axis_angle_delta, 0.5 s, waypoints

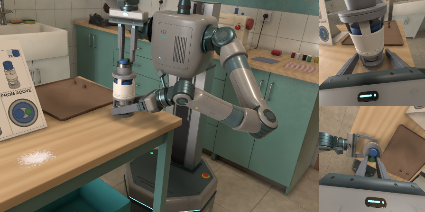R 556 57 215, 0 0 -100, 23 -97 0, 31. L 572 53 26, 17 -90 -41, -98 -18 0, 104. Base. Camera 1387 708 473, -79 -47 -38, -54 84 8

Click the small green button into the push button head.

right position: -3.3 -2.1 7.5
left position: -0.3 1.9 0.4; gripper: 10.8
base: 0.0 0.0 0.0
